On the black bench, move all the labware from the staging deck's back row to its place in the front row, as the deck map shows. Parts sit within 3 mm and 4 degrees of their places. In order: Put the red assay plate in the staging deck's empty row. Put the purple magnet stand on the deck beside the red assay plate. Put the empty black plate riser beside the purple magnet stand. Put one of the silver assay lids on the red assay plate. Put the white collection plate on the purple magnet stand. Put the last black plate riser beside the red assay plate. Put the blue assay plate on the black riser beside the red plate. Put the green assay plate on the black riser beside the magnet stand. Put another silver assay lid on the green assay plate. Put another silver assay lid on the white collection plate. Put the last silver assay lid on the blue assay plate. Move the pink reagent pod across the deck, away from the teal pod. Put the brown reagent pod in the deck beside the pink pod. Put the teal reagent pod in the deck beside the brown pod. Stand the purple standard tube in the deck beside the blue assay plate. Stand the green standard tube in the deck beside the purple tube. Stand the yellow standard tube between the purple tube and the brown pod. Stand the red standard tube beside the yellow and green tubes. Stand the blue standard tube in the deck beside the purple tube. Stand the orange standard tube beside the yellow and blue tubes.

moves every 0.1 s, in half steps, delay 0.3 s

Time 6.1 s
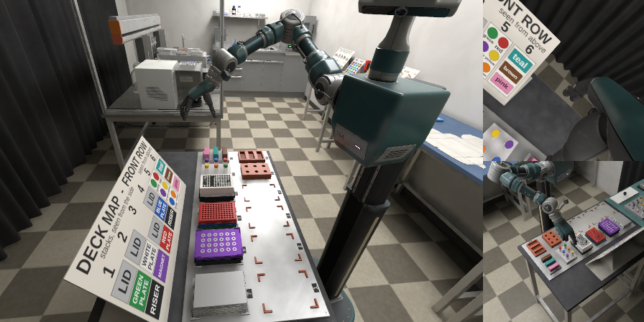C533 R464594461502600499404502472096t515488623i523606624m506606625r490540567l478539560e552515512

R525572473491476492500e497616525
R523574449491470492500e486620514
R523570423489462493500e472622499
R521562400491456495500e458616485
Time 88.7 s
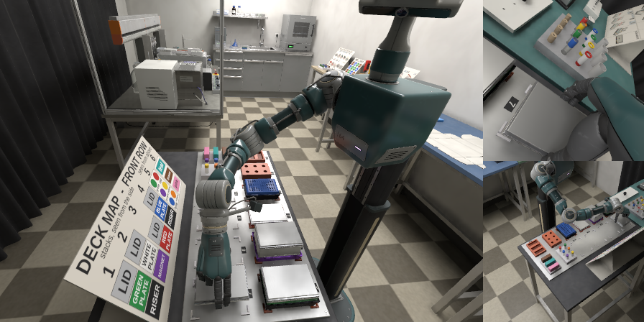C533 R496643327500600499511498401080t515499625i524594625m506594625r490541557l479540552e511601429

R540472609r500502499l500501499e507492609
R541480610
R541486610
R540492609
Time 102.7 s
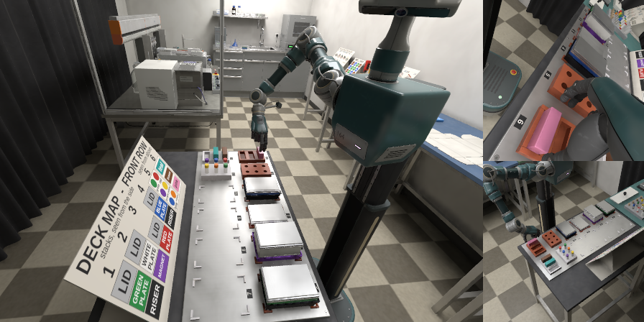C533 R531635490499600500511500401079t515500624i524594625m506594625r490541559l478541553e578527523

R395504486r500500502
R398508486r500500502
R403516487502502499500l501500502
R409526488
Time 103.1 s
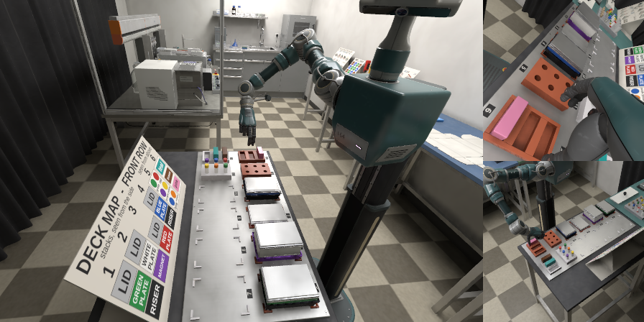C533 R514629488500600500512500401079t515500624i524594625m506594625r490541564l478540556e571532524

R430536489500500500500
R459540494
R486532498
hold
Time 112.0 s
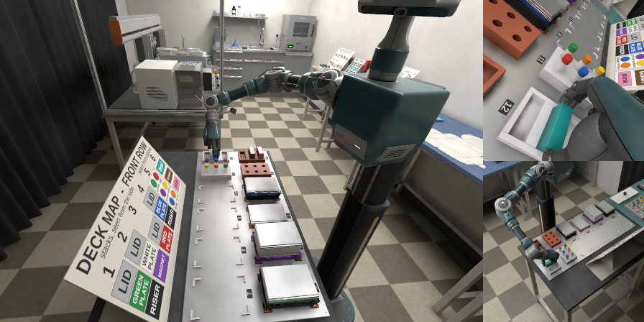C533 R477646484501600500511500401069t515504624i524588625m506589625r490540566l479539560e545567518

R503500498t501518499i499491500m500492499l501500497
R503498498r500500497
R503486498i500490500m500491499r500500497l501501497
R503470498t501516499m500492499r500500497
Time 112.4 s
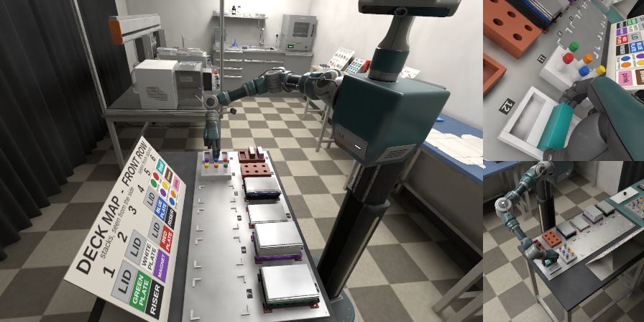C533 R477646484501600500511500401066t515506624i523587625m506587625r490540564l479539558e545568518

R503440498t501515499i500491500r500500497l500500498
R510422497t501514500i499492500r500500497l500500498
R542430502t501513500m499493500l500500498
R582458507i499493500m499494500r500501498l500501498
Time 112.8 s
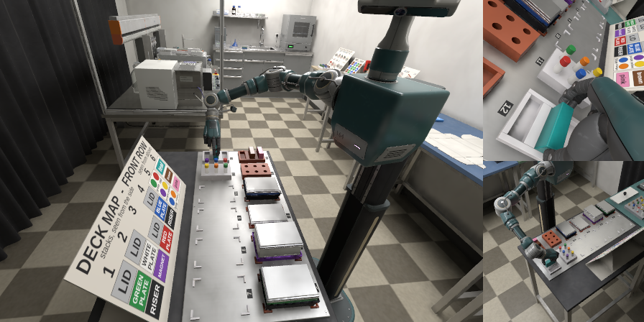C533 R477643484501600500511500401065t515507624i524586625m507587625r490540561l479540555e546566519

R608484512
R613502511m500494499r500501499l500501499
R606522508
R592536507r499501499l500501499
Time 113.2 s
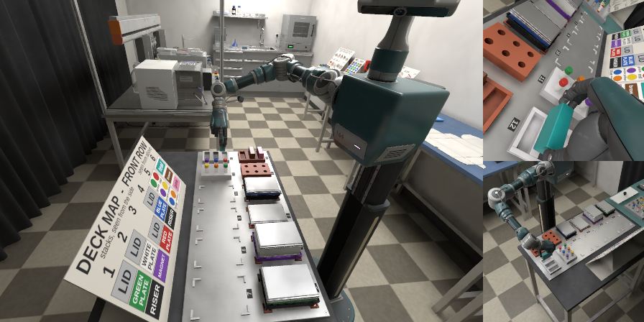C533 R488631485500600500511500401065t515506624i523586625m506586626r490540558l479540552e553554523

R562542505
R532540502
R513526500t500514499r500502499
hold
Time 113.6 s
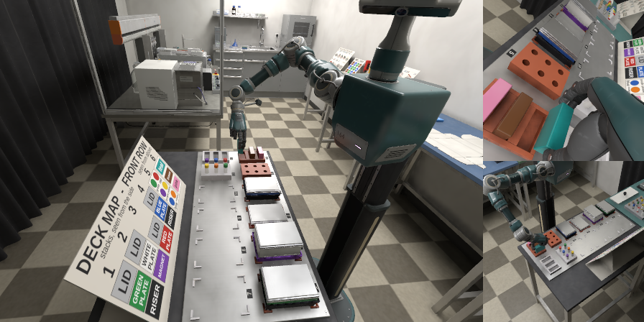C533 R508636487500600500511500401065t515506624i523586625m506586625r490541557l478541551e564538524

hold
hold
R500500497t500512500m500495499
R499502496500498500500
R499506496i500494500
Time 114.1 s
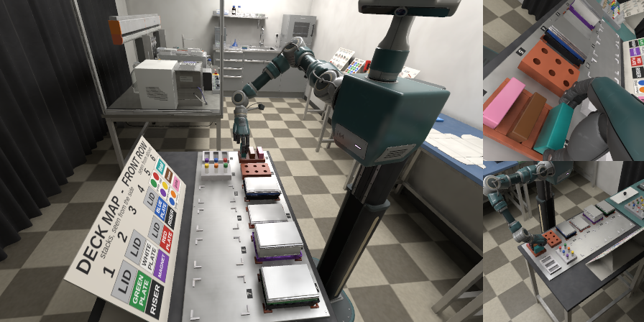C533 R511641488501600500511499401065t515506624i523586625m506586625r490543556l478542551e564538524

R500508497t500512500
R503510498
R504510499
R502512499
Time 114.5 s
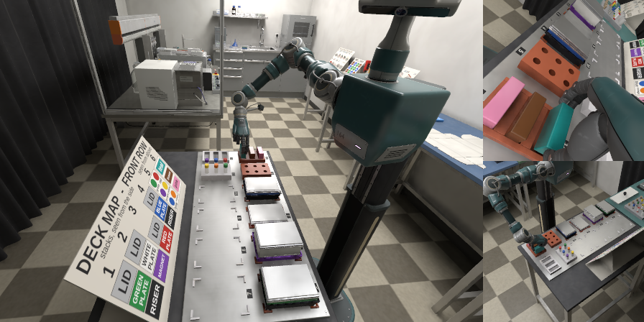C533 R510642487501600499512499401066t515506624i524586625m506587625r490543556l478542551e563539524

R500516500
R499516498
R499514498
R499512498
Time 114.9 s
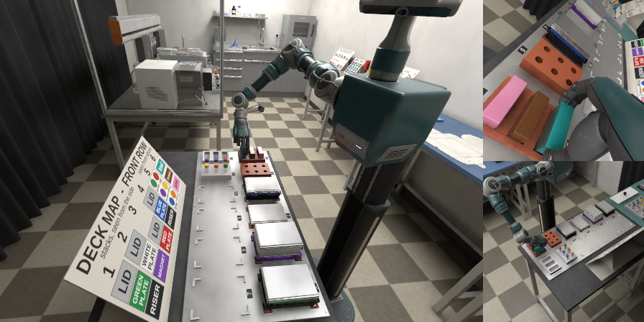C533 R511643487501600499512499401066t515506624i524586625m506586625r490543556l478542551e562540524

hold
hold
hold
R502498499
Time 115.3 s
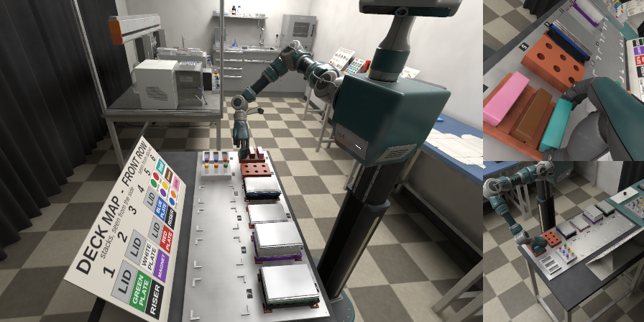C533 R511646487501600499512499401065t516506624i524586625m506587625r490543556l478542551e561542524

R503494498502500499500
R500492497500500490500
R496492495500500480500t500513500i499493500m500494500
R492494496502500473500
R492496496502500468500t501514500
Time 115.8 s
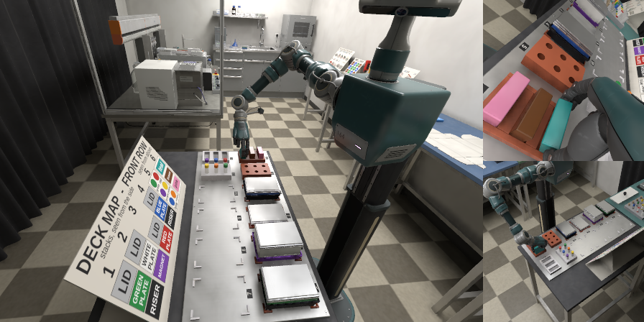C533 R511646488501600500512500401066t515506624i524586625m506587625r490543556l478542551e562542524

R492496496503500465500
R492496496504500466500t501515500
R493498498503500472500
R496498498503500478500t501515499i499492500m500493499
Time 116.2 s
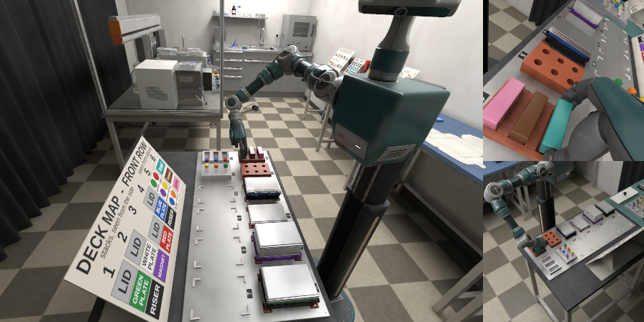C533 R510644487519598500512498401065t515506624i524586625m506586625r490543556l478542551e557548524

R499498498500500487500t501516499
Rt501517499
Rt501516499
hold
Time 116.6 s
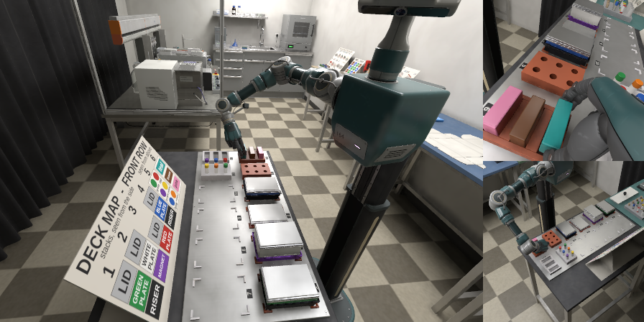C533 R509644487539592502512498401065t515506625i524586625m506587625r490543556l478542551e552559522

Rt501515499
R504500499501502502500
R504502499501502504500t501514500i500492500
R504506499i500493500
R503510500m500494500
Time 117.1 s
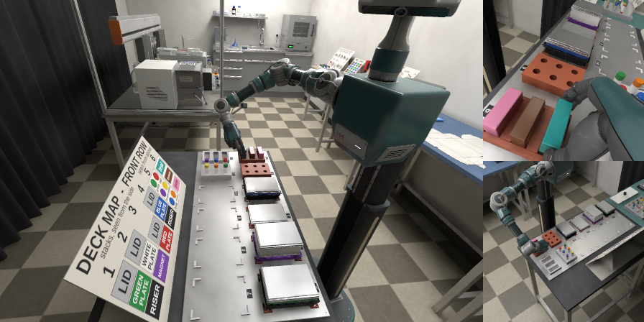C533 R509644487540591502512497401065t515506624i523586625m506587625r490543556l478542551e551560522

R503512500
R503512498t501516499m500494499
R503510498t501517499i499492500m500493499
R503510498
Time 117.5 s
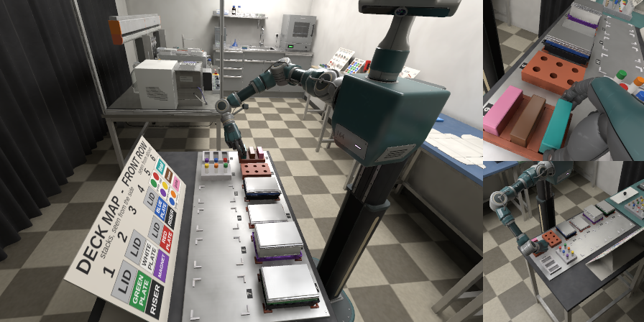C533 R509645487539592502511498401065t515506624i524586625m506586625r490543556l478542551e552559522

R503508498t501516499
R503504498
R503498498
hold
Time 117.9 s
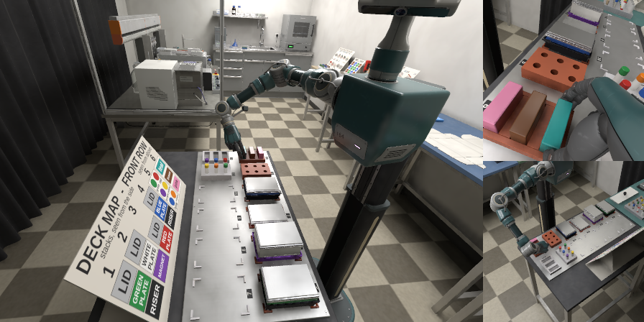C533 R509648488539592502511498401065t515506624i524586626m506586625r490543556l478542551e551561522

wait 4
R502498499t501513500i500494500m500495500
R502496499t500505500i500498500m500498500
Rt500499500i500501500m500501500
R503492498t500499500i500501500
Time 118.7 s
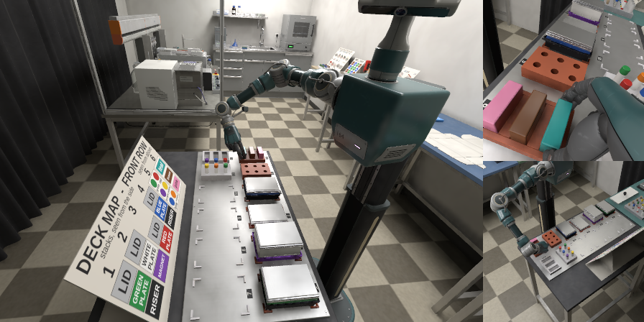C533 R509648487539592502511498401065t515506624i523586626m506586625r490543556l478542551e551561522

R504474499t500498500i500502500m500502500
R503452500t500498500i500502500m500502500
R502424499t500495500i500505500m500506500r500499501l500500501
R495410494498500501500t500504500i500498500m500497500r500497510l501497509
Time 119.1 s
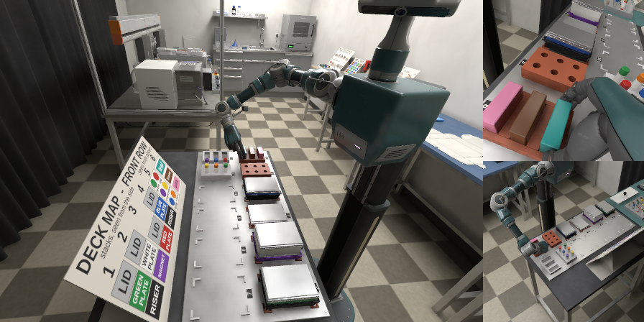C533 R509647487539592502511498401069t515504624i524587626m506588625r490543556l478542551e551560522

R473426475498492507500t500511500i500491500m500490500
R451456457496484514500t500512500i500489500m500488500
R437482443495478519500t500512500i500489500m500488500
R433494441495474522500t500511500i500488500m500488500
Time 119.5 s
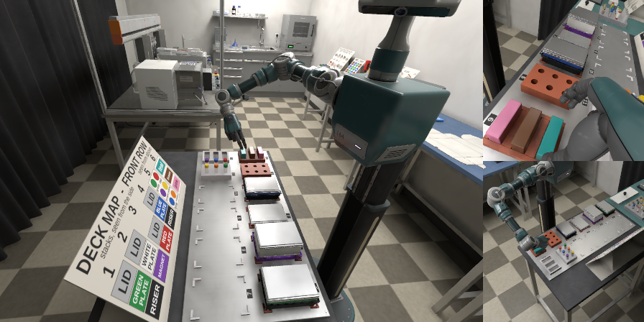C533 R508632487538593502511497401070t515504624i524589626m506589625r490540562l479539556e554553523

R433498441493472523500t500510500i500488500m500488500
R433498441493472523500t500509500i500494500m500494500
R435498439494474525500t500499500
R436500441494474525500t500505499i500495499m500496499r500500499l500501499
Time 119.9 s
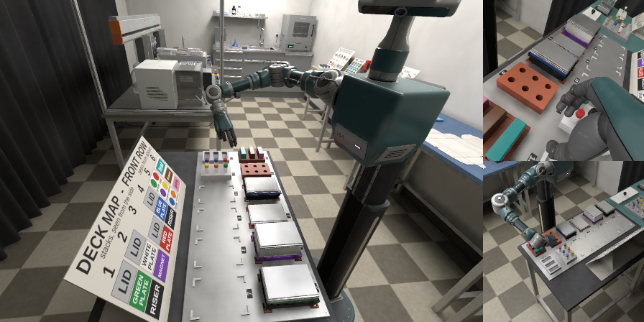C533 R494629476524597503528496404039t515519624i524573626m506572626r490540566l479539560e548561520

R436504444495476522500t500503500i500498500m500499500r500500501l500501500
R438512447495480517500t500506499i500497499m500497499r500500499e444534452
R453522460497490510500t499500500i500501500m500501500r500500501
R473528475t499500500
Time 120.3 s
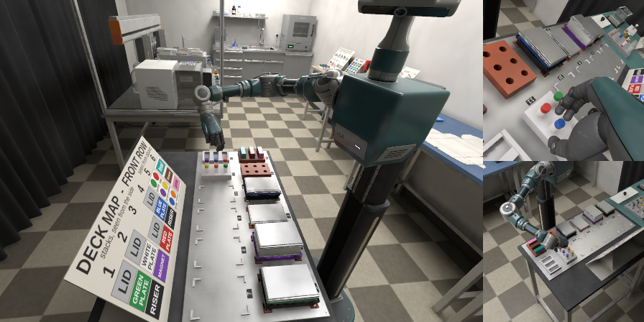C533 R479629464507600501546498411027t515524624i524566625m506566625r490540565l479539559e538573513

R491520489t500499501
hold
hold
hold
